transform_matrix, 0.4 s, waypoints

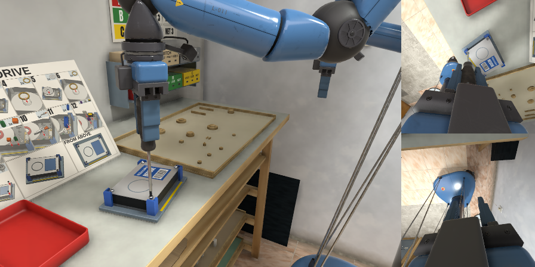R 221 -225 150, 1 0 -100, -5 -100 0, 45. L 546 420 185, 0 1 -100, 72 -69 0, 30. Base. Camera 300 830 360, 31 -88 -36, -94 -34 2
right matrix: 0.999 -0.054 0.009 0.221 -0.054 -0.999 0.001 -0.225 0.009 -0.002 -1.000 0.150; gripper: 0.045
left matrix: 0.690 0.724 0.004 0.546 0.724 -0.690 0.006 0.420 0.008 -0.001 -1.000 0.185; gripper: 0.030
base: 0.000 0.000 0.000

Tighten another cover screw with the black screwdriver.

right matrix: 0.999 -0.054 0.008 0.222 -0.054 -0.999 0.001 -0.225 0.008 -0.001 -1.000 0.150
left matrix: 0.990 -0.141 0.005 0.546 -0.141 -0.990 0.003 0.420 0.005 -0.004 -1.000 0.182; gripper: 0.000
